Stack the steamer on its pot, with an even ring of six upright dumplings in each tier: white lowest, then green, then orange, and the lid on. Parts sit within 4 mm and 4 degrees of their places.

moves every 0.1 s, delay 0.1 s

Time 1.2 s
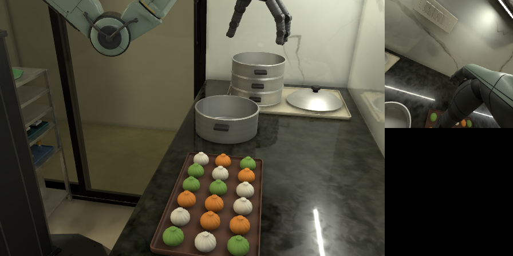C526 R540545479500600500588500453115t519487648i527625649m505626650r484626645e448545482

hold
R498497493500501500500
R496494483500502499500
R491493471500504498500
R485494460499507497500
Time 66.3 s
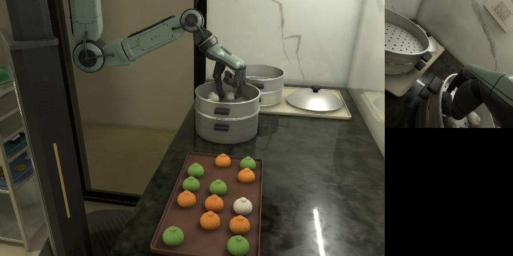C526 R530603529500599490597498477016t520531649i521579651m508553578r487551569e418572535

Rt501505499i500495499
Rt500502500i500498500
Rt500499500i500501500
hold
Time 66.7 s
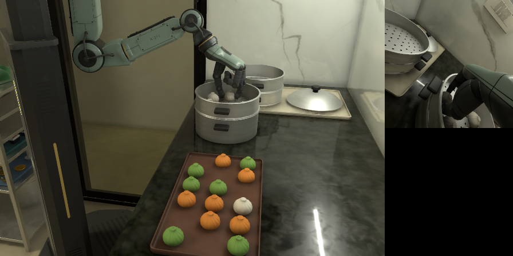C526 R530603529500599490597497477018t520530649i520581651m508553578r487551569e417572535

Rt500499500i500501500
Rt500499500i500501500
Rt500497500i500503500
Rt500493500i499508499m500500502r500499503
Rt500492500i499509499m500499507r500499506
Rt499495500i499506500m500500507r500499506
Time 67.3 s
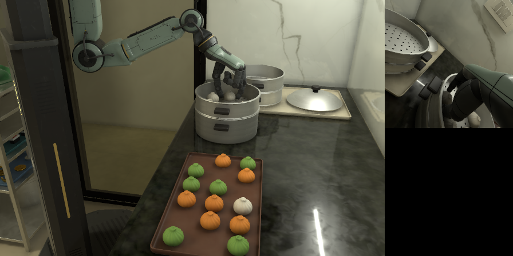C526 R530603529500599490597497477028t520523649i520588650m508553581r487550572e417572535

Rt500499500i500502500m500500507r500499506
Rt500501500m500500505r500499505
R500498500m500500503r500499504
R500488500m500500502
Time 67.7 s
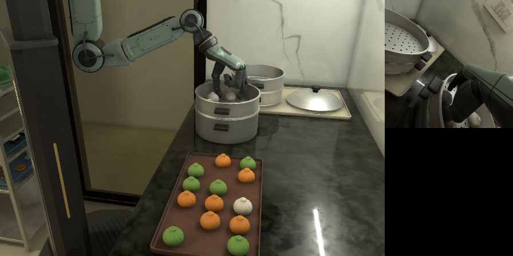C526 R530603529500599490597497477030t520522649i520590650m508552588r487549579e417572535

R500477499
R500467495500501501500m500500501
R500462488500503501500
R500473471501505500500
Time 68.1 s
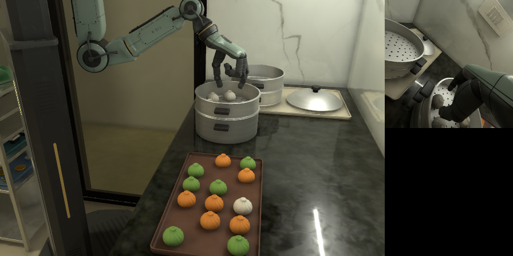C526 R530590526500599490597497475030t520522649i520590650m508552589r487549579e423572535

R500488455501507500500
R499497448501509500500
R499501448500510499500
R499503449500511499500
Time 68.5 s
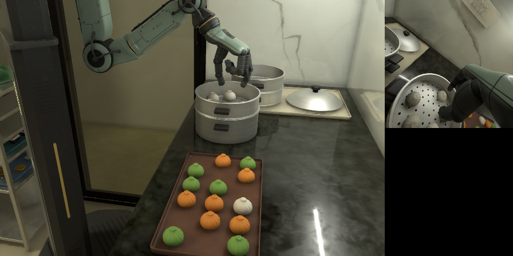C526 R530587505500600492593497463030t520522649i520590650m508552589r487549579e427572534

R499504449500512500500
R499505449500512499500
R499507449500512499500
R499507448500513499500
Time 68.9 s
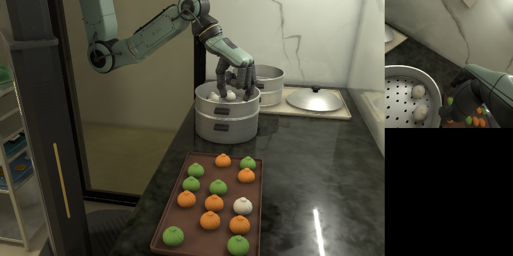C526 R530589482500600494585497447030t520522649i520590650m508552589r487549579e433572531

R498508448500514499500
R499509449499513499500
R499510449500513499500
R499511449500513499500
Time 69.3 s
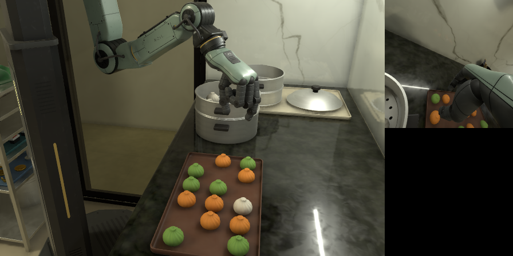C526 R529593459500600496573497431030t520522649i520590650m508552589r487549579e439570524

R499512449500513499500
R499513450500513499500
R499513451500512499500
R499515451499511499500
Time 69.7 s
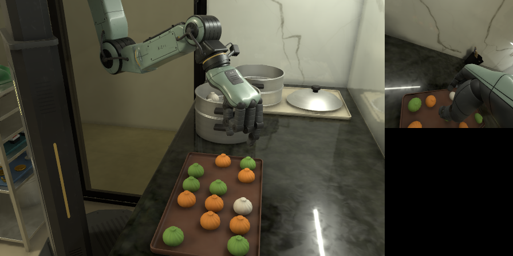C526 R529598437500600498558498419030t520522649i520590650m508552589r487549579e446568515

R499518451499511499500
R499521453500511499500
R499523457500509499500
R499525467499507500500
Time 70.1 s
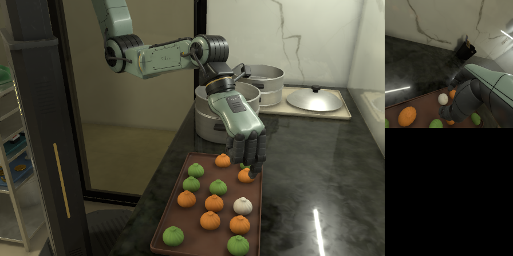C526 R528607416501600499545499411030t520522649i520590650m508552589r487549579e452563504

R500525479499506500500
R501516491
hold
hold
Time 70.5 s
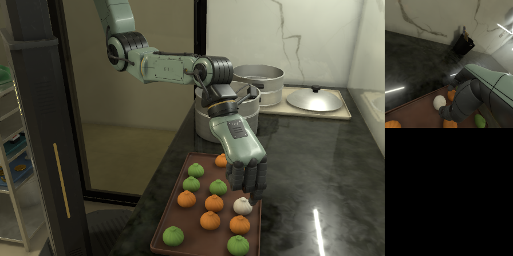C526 R528614410501600499540499409030t520522649i520590650m508552589r487549579e454561501

hold
R500512501
R500523501
R500523501
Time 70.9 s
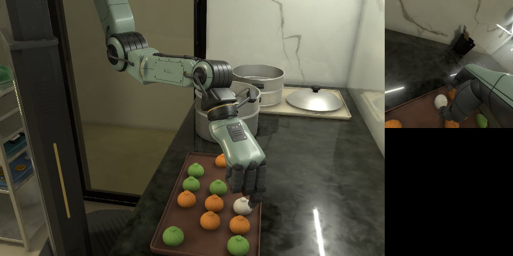C526 R528620411501600499540498409030t520522649i520590650m508552589r487549579e454562501

R501516500499500499500
R500508500
hold
hold
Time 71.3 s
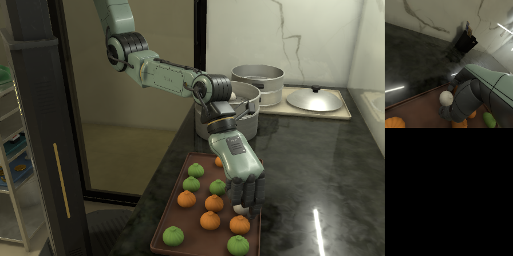C526 R528624411501600498540497409030t520522649i520590650m508552589r487549579e454562502

R500500500
Rt500502500i500498500
Rt500506500i500495500
Rt500509500i500492500
Rt500511500i501490500
Rt500511500i501489500
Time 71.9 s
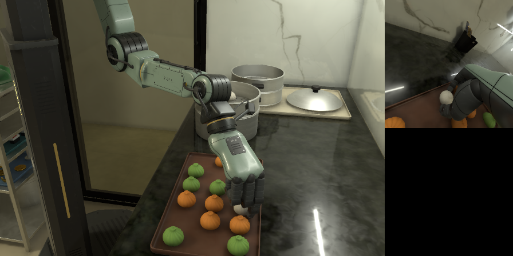C526 R528624411501600498540497409021t520529649i520585650m508552589r487549579e454562502

Rt500502499i500497499
Rt500505498i500494498m500500496r500500497
hold
R500499500t501510498i501491498r500500496
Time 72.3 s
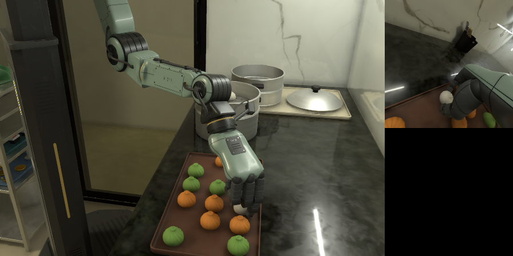C526 R528624411501600498540497409019t519529649i520583650m508553586r487549577e454562502

R500493500m500500496r500500497
R500485501i501492499m500500496r500500497
R501474505m500500496r500500497
R502466512i501492499m500500496r500500497
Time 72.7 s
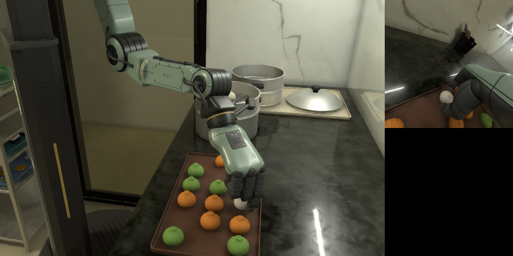C526 R528617411502600497540497409017t520531649i520582650m508553582r487549573e453562503

R503467526500501501500
R504472540m500501497r500501498
R506476547501501500500
R506479549501502500500
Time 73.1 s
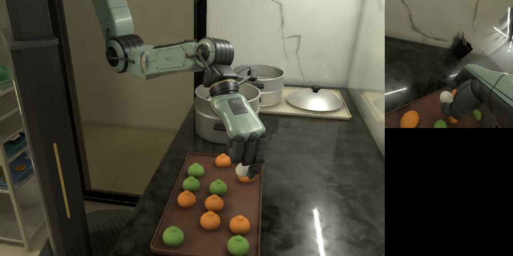C526 R530604427502600497539496408017t520531649i520581650m508553578r487550571e451566511

R506481549r499501498
R506482550501502501500
R507483550
R507484551501502501500
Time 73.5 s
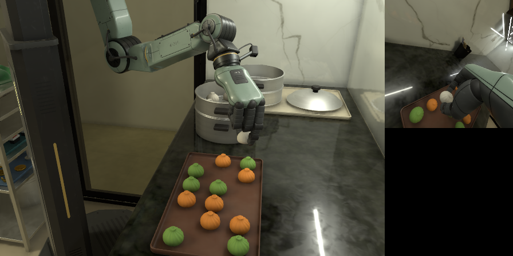C526 R533596449501600497537496407016t520532649i520581650m508554578r486551569e448568520

R506485551
R506486551501502500500
R507487551
R507488552502502501500
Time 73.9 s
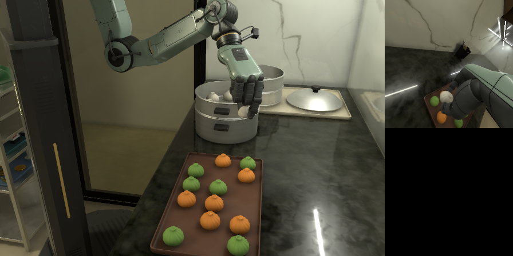C526 R536589471502600496534496406016t520532648i520581650m508554578r486551569e447569527

R507489552
R507490552501501501500
R507492553501502501500
R507494553
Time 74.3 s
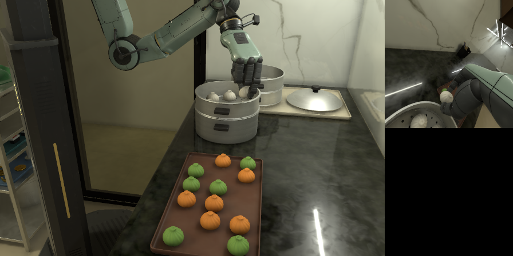C526 R538585494501600497531497405016t520532648i520581650m508554578r486551569e449569532

R507498553501501500500
R506503551501501500500
R505511540501501501500
R504517527
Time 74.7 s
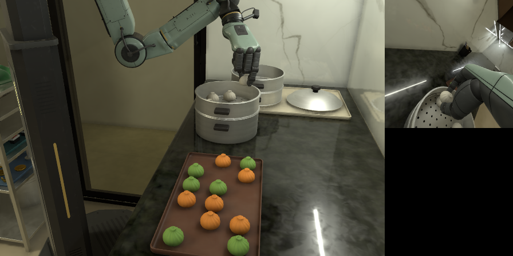C526 R541586515501600497529497404016t520532648i520581650m508554578r486551569e451569538

R502512513
R500504504501500500500
R500500500
hold
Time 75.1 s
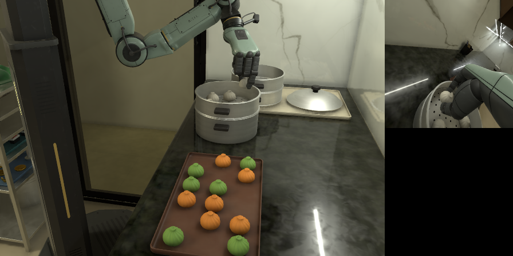C526 R541589519501600497529497404016t520532648i520581650m508554578r486551569e450569539

R500502500
R500511500
R500520500
R500526500
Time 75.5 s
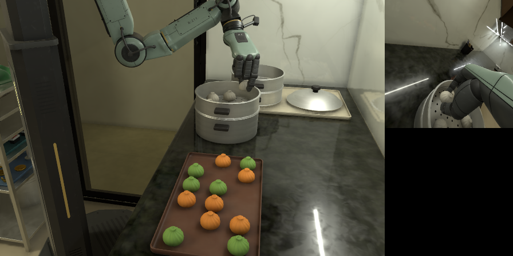C526 R541594519500600498529498404016t520532648i520581650m508554578r486551569e449569538

R500527500
R499521500
R499513500
R500507500
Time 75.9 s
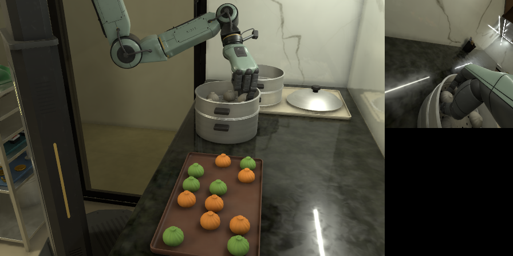C526 R541603519500600498529498404016t520532648i520581650m508554578r486551569e446570538

R500502500
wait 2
Rt501505499i501495499
Rt500502500i500498500
Rt500499500i500501500
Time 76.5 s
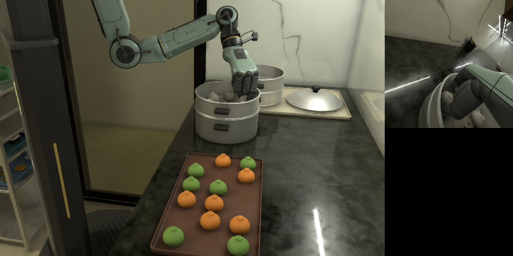C526 R541604519501600498529498404016t520532649i520581650m508554578r486551569e445570538

hold
Rt500499500i500501500
Rt500499500i500501500
Rt500497500i499503500
Rt500493500i499507500m500499503r500499503
Rt500493500m500499507r500499506
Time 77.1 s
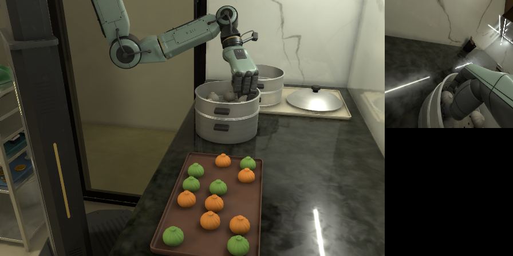C526 R541604519501600498529498404022t519528649i520584650m508553578r486551569e445570538

Rm500499509r501499507
Rt500498500m500500507r501499507
Rm500500503
R500498500m500500503r500499503
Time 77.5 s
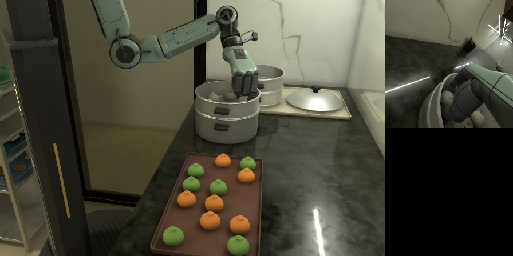C526 R541604519501600498529498404030t519522649i519590650m508552587r487549577e445570538

R500489500r500500502
R500479500
R500472500
R500470500
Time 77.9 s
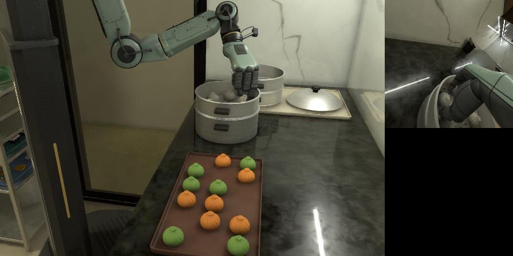C526 R541597519501600498529497404030t519522649i519590650m508552589r487549580e448569538

R500481501
R500494501
hold
hold
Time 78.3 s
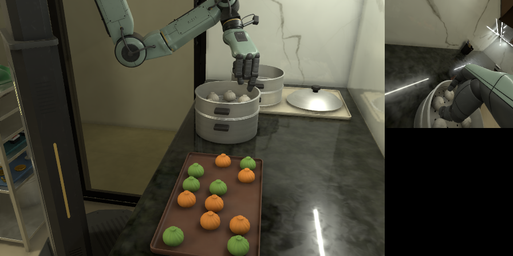C526 R541591519501600498529498404030t519522649i519590650m508552589r487549580e450569539

hold
Rt500497501i501505501m499500505r500500501
Rt500486502i502514502m499502523r499498515
Rt500475501i502526500m497527549r498514547
Rt500471498i505525499m496565553r497551563
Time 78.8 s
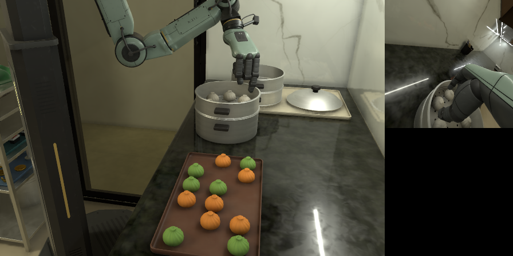C526 R541591519501600498529498404052t519509651i521605652m507555615r486547599e450569539

Rt500478497i507520497m498562535r498571549
Rm500542511r499558519
Ri503505499m501520500r500527501
Rr500515497
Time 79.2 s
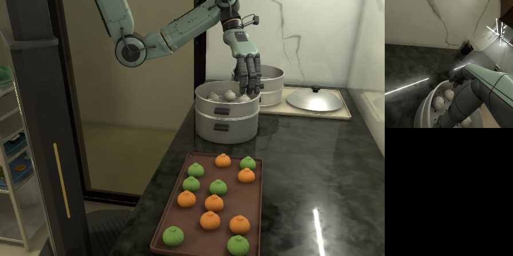C526 R541591519501600498529498404115t519487648i527625649m505619650r484617647e450569539

R500499501t500506501i500496501m500497500r500502499
R499496508500496499500t500509501i500493501m500489500r500496499
R499494515499491498500t500512501i500491500m500488500r500490500
R498495520499488498500t500511500i500494499m500490500r500489500
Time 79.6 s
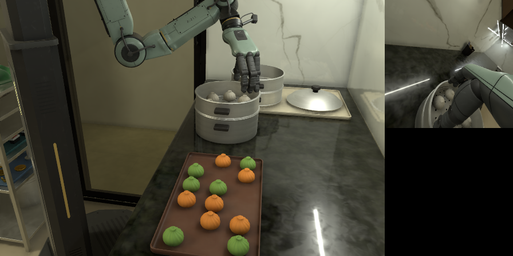C526 R541589522502600497535496407099t519496649i527615652m505614650r484616645e448569539

R497497523499487498500t500511500m500490500r500489500
R498498524499486497500t500511500i500496499m500489500r500489500
R498499523499484497500t500511500i500493499m500489500r500489500
R498500522499483497500t500511500i500490500m500489500r500489500
